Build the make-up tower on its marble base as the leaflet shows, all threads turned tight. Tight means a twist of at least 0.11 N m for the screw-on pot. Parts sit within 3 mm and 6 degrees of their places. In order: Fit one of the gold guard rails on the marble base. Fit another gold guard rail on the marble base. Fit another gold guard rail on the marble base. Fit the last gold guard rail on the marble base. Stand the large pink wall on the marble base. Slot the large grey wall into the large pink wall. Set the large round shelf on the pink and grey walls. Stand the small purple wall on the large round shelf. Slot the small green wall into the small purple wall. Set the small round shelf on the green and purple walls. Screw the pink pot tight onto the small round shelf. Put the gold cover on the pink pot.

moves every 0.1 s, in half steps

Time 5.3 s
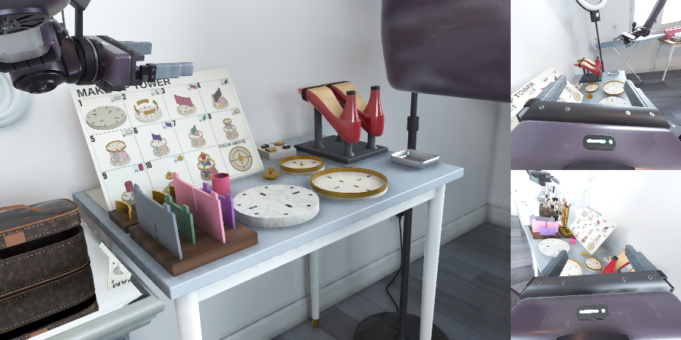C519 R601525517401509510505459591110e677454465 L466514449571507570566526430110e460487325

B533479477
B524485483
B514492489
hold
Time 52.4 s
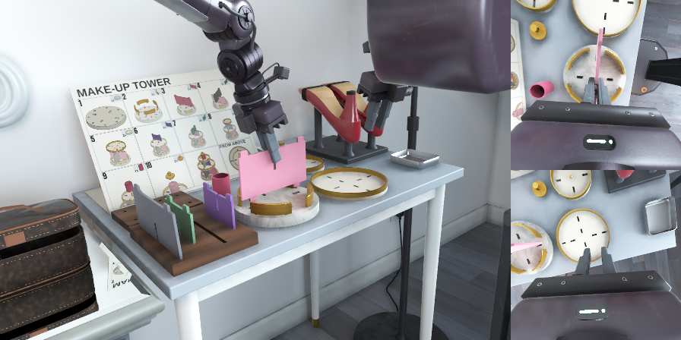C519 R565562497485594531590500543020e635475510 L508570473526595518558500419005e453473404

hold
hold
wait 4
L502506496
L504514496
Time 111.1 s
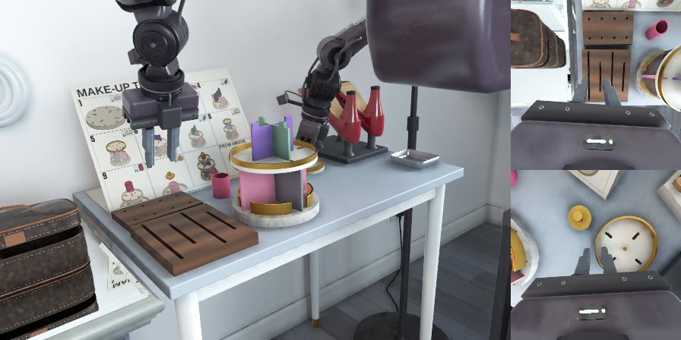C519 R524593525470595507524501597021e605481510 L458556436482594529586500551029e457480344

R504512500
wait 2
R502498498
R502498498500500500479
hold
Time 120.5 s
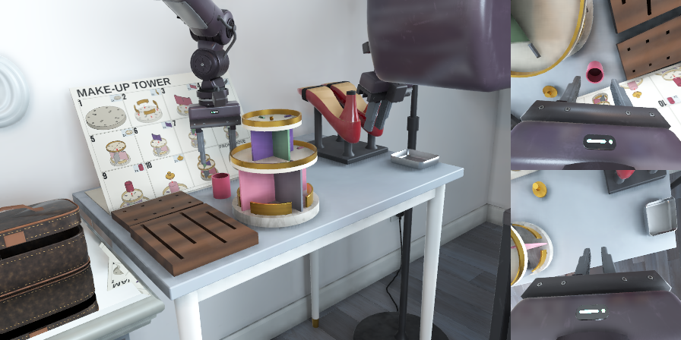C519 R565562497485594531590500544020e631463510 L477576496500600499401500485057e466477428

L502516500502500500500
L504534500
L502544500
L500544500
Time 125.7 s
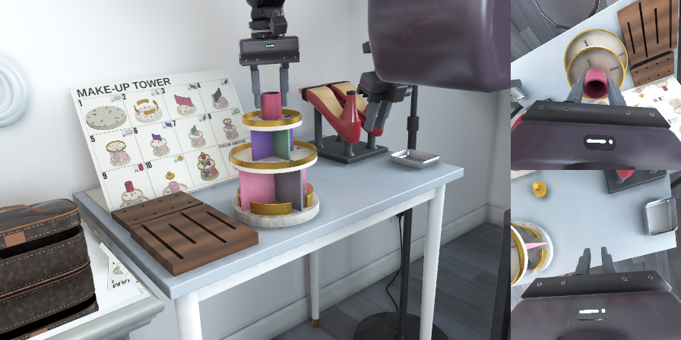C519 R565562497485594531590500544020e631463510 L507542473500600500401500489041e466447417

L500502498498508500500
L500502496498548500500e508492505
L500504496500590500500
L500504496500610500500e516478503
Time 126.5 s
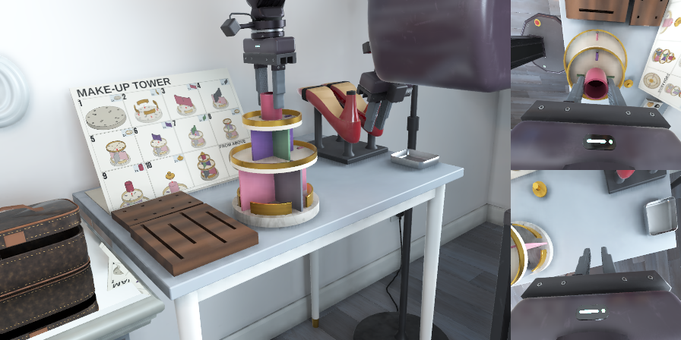C519 R564562497485594531590500544020e631463510 L507542473500600500453500588041e470440416

L500502496500614502500e520476504
L500502498500614500500
L500502498500614500500
L500502498500614502500e508494505
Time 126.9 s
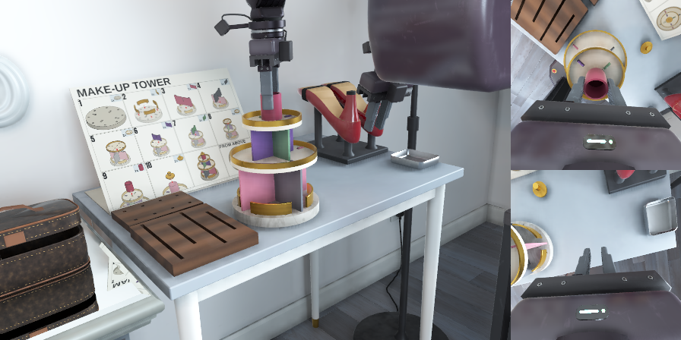C519 R565562497485594531590500544020e631463510 L507542473500600500536500593041e474435416

L500502498500614502500
L500502498500614500500e500504502
L500502496500614500500
L500502496502614500500e500506504
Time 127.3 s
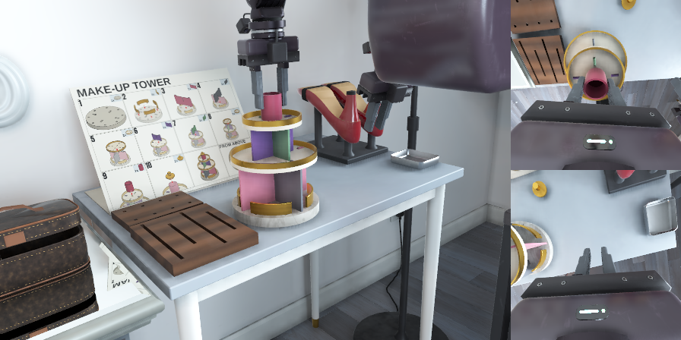C519 R565562497485594531590500544020e631463510 L507542473500600500594500534041e474435416

L500502496502614500500
L500502498500614500500e498506504
L500502498500614500500
L500502498502612500500e496508504
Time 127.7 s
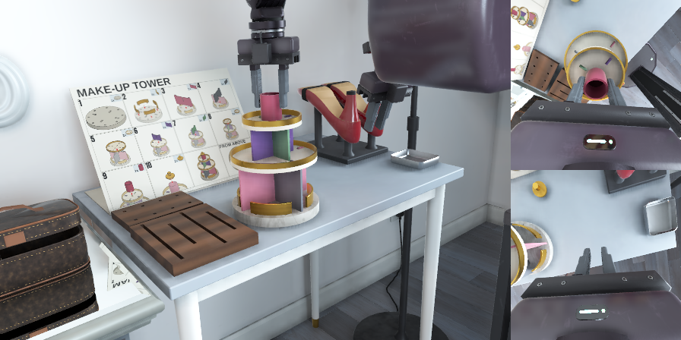C519 R565562497485594531590500544020e631463510 L507542473500600500588500452041e474435416

L500502498502614500500
L500502498500614500500e500504504
L500502498500614500500
L500502498500612500500e496506504
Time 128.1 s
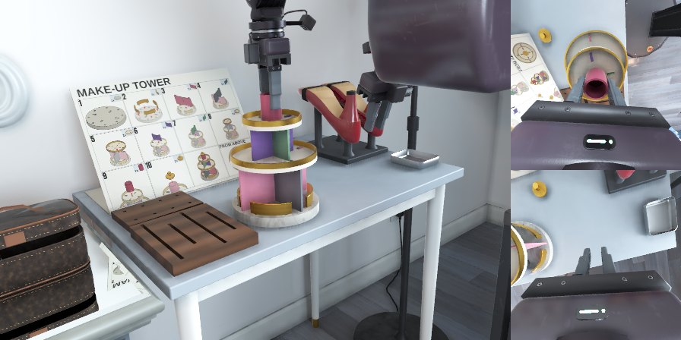C519 R565562497485594531590500544020e631463510 L507542473500600500521500402041e475434416

L500502498500614500500
L498502498500614500500
L500502498500604500500
L500502498500566500500
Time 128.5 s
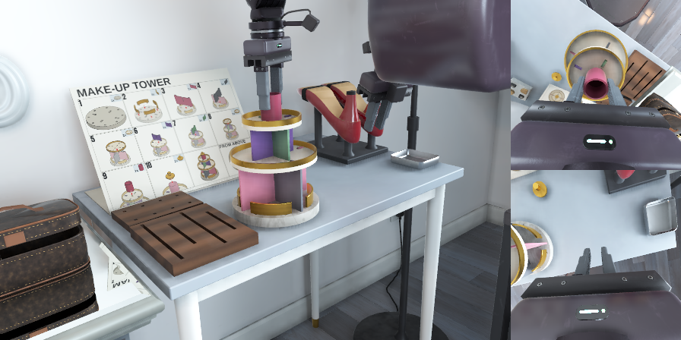C519 R565562497485594531590500544020e631463510 L507542473500600500443500418041e476432416

hold
hold
hold
L500498498
hold
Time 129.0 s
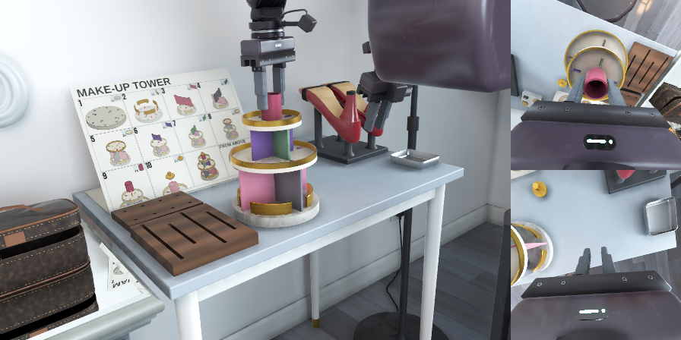C519 R565562497485594531590500544020e631463510 L507542473500600500435500424041e477432416

hold
hold
L500500498500500500515
hold
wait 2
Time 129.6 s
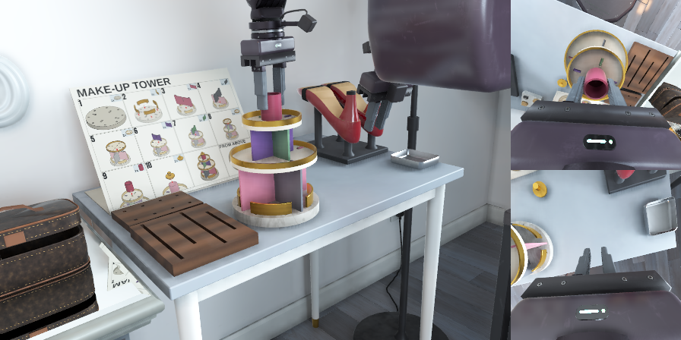C519 R565562497485594531590500544020e631463510 L507542473500600499435500424050e477432416

hold
hold
L500498496500484500500
L500500496502442500500
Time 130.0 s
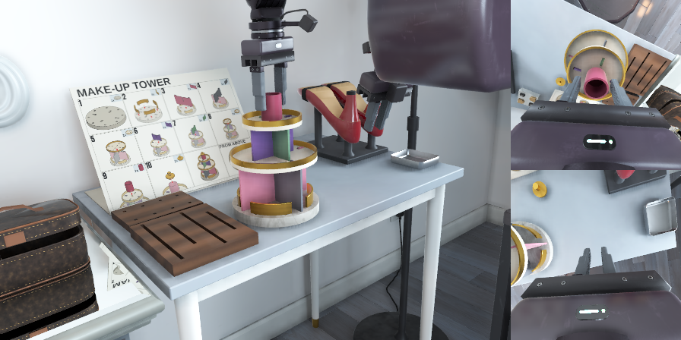C519 R565562497485594531590500544020e631463510 L507542473500600500443500418056e477432416

L500502498502404500500
L500502498500392500500
L500500498500390500500
L500498496500390500500e484522503
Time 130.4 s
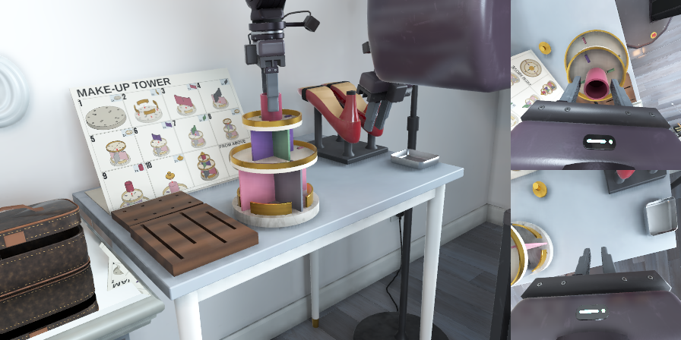C519 R564562497485594531590500544020e631463510 L507543473500600500521500402056e472438416

L500498496500390500500
L500500498502390500500
L500500498502390500500e488522503
L500500498500390500500
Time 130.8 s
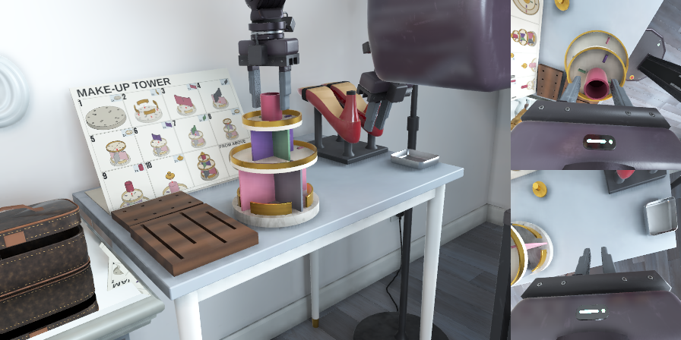C519 R564562497485594531590500544020e631463510 L507543473500600500586500450056e468442416

L502498498500390500500
L502498498500390500500
L500500496500390500500e492518503
L500500496500390500500
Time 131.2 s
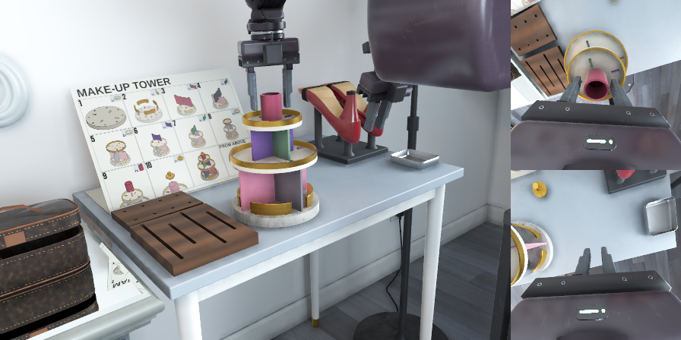C519 R564562497485594531590500544020e631463510 L507543473500600500595500530056e466447417

L500498498502392500500
L500498498500390500500e500506504
L500500498500390500500e506494504
L500498498500390500500
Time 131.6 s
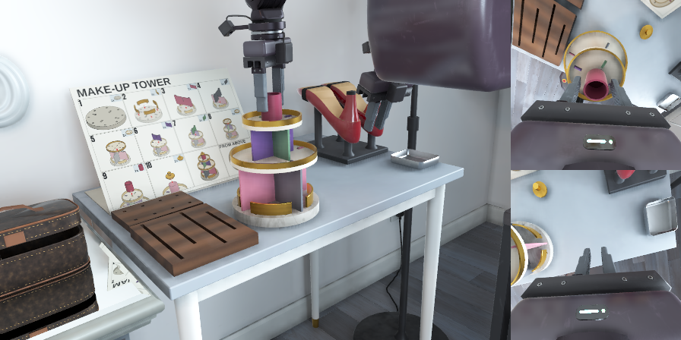C519 R564562497485594531590500544020e631463510 L507543473500600500542500591056e465448417

L502498498500390500500e504498504
L500500498500390500500e508494505
L500500498500390500500
L500500498500390500500e504500504
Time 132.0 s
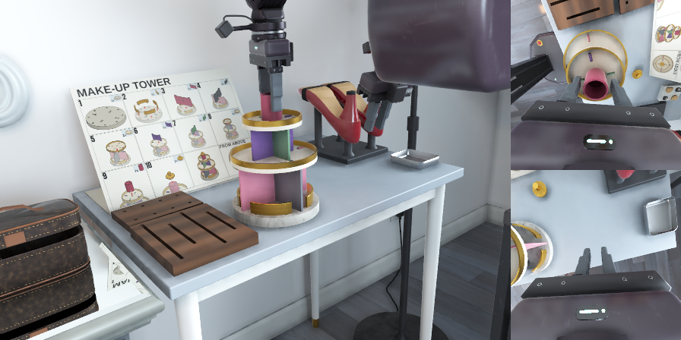C519 R565562497485594531590500544020e631463510 L507543473500600500471500596056e465449417

L500498498500408500500
L500498496500450500500
L500500496
L500498498500498500500
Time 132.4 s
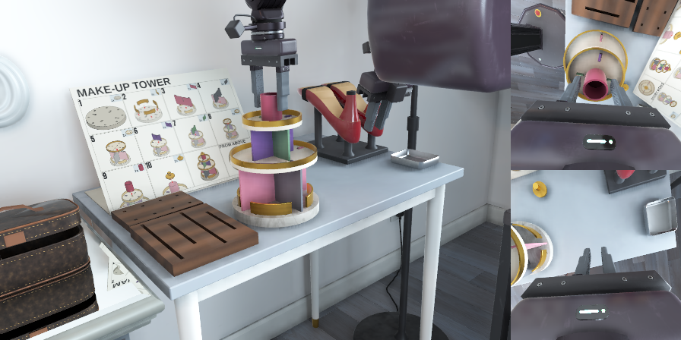C519 R564562497485594531590500544020e631463510 L507543473500600500433500574056e465449417

hold
hold
L500500498500500500481
hold
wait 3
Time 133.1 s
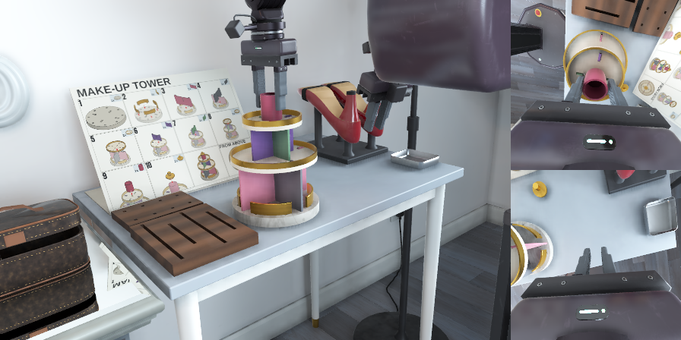C519 R564562497485594531590500544020e631463510 L507543473500600499433500574042e465449417

hold
hold
hold
L500498498500518500494
L500498498500560500500e510484503
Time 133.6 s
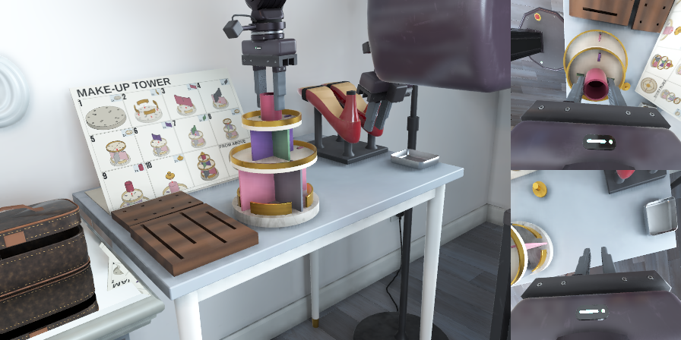C519 R564562497485594531590500544020e631463510 L507543473500600500442500582042e465449417

L500498498500596500500
L502498498502608500500
L502498498502610500500e514478501
L500498496500610500500
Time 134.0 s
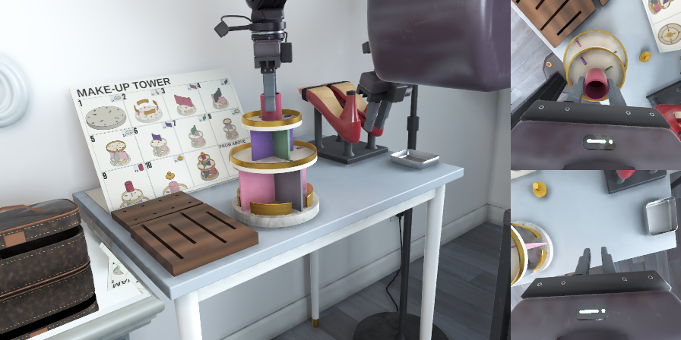C519 R564562497485594531590500544020e631463510 L507543473500600500520500598042e468444417

L500498496500610500500
L500498498500610500500e516480501
L500498498500610500500
L500498498500610500500
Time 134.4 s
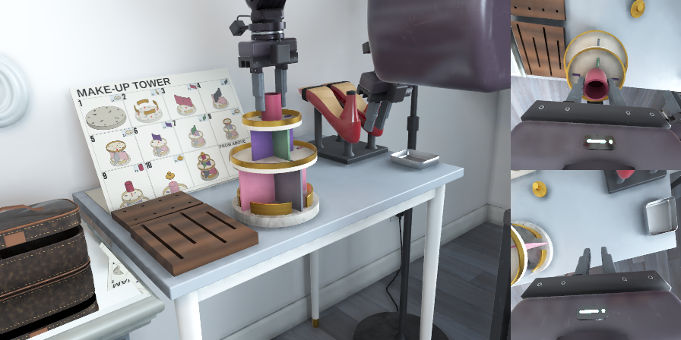C519 R565562497485594531590500544020e631463510 L507543473500600500586500551042e471439416

L500498498502610500500e518476500
L500498498502610500500
L500498498500610500500e508494503
L500498498500610500500
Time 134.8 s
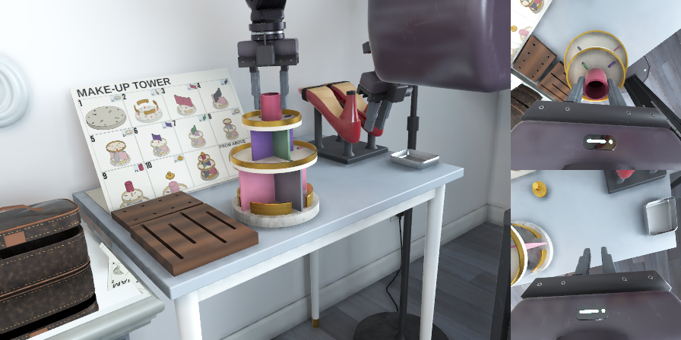C519 R565562497485594531590500544020e631463510 L507543473500600500596500471042e473436416

L500498498500610500500e502500502
L500498498500610500500e500502504
L500498498500608500500e498506504
L500498498500610500500e500502504
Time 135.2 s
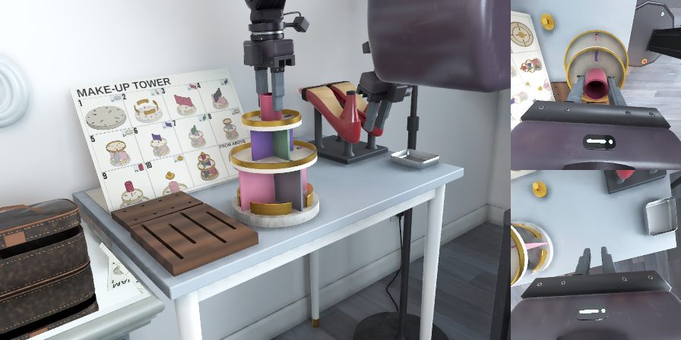C519 R564562497485594531590500544020e631463510 L507543473500600500543500410042e474435416

L500498498500610500500
L500498498500610500500e502500504
L500498498500610500500
L500498498500610500500
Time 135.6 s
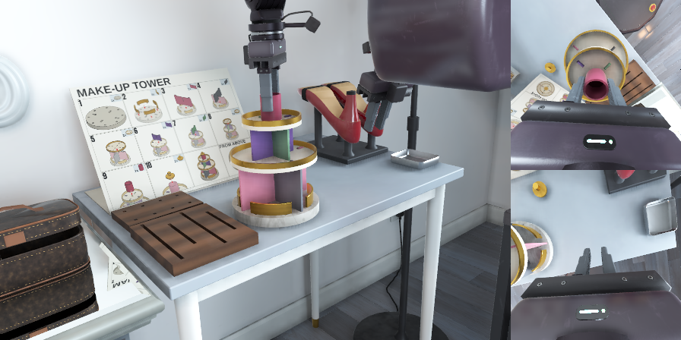C519 R565562497485594531590500544020e631463510 L507543473500600500472500404042e474435416

L500498498500592500500
L500498498500550500500
hold
L500498498502502500500
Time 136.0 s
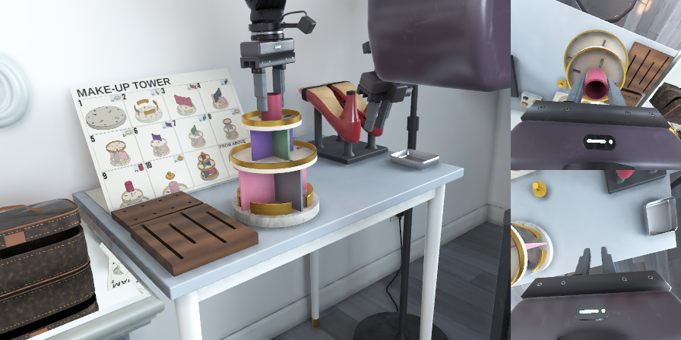C519 R565562497485594531590500544020e631463510 L507543473500600499434500425042e477432417

hold
hold
L500498498500500500515
hold
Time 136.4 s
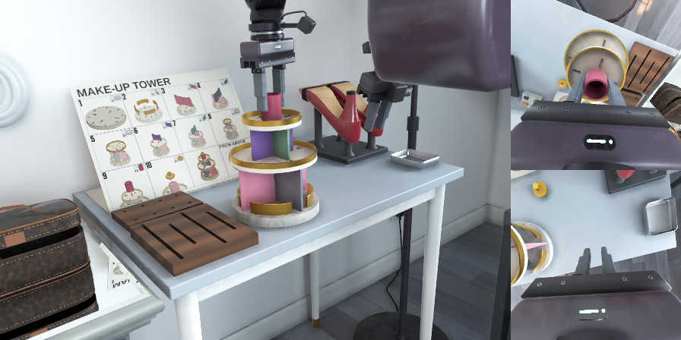C519 R564562497485594531590500544020e631463510 L507543473500600500434500425042e476432416

hold
hold
hold
hold
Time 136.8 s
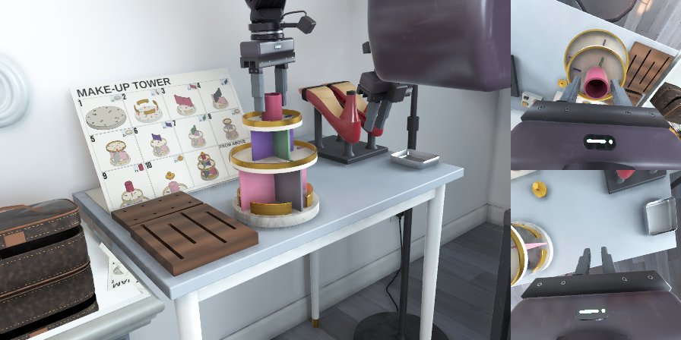C519 R565562497485594531590500544020e631463510 L507543473500600500434500425057e476432416

L500500496500482500500
L500500496500440500500
L500500496500404500500
L500498498500392500500
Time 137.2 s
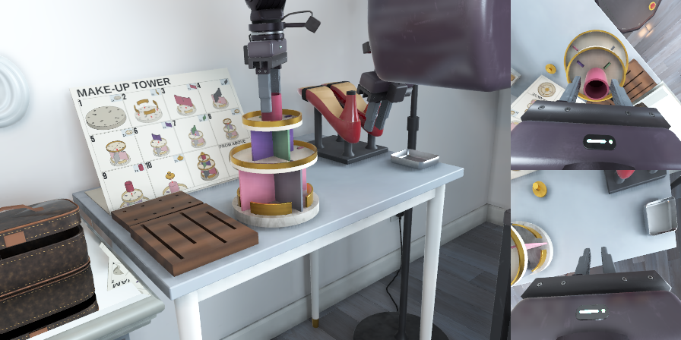C519 R565562497485594531590500544020e631463510 L507543473500600500480500402057e474435416

L500498498500392500500
L500498498500390500500e488520503
L500500498500390500500
L502500498502390500500
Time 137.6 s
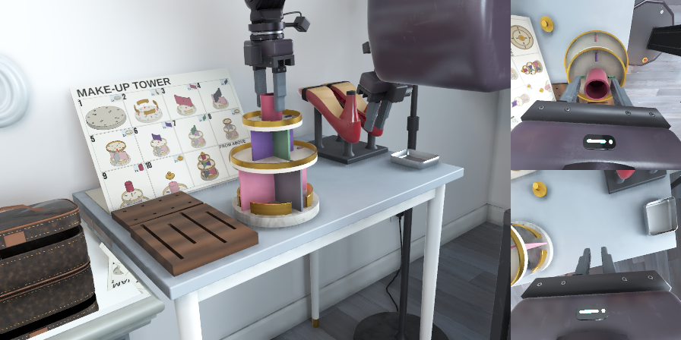C519 R565562497485594531590500544020e631463510 L507543473501600500558500419057e470440416

L500498498500390502500
L498498496500390500500
L500500496500390500500e492518503
L500500496500390500500
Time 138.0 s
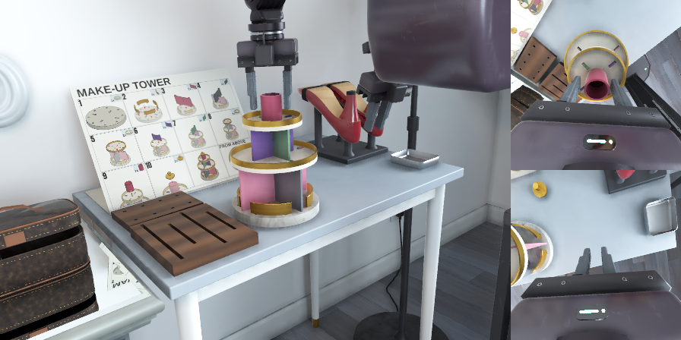C519 R564562497485594531590500544020e631463510 L507543473500600500598500479057e467445416

L502498498500390500500
L500498498500390500500
L500500498500392500500e496518506
L500500498500390500500e502502504
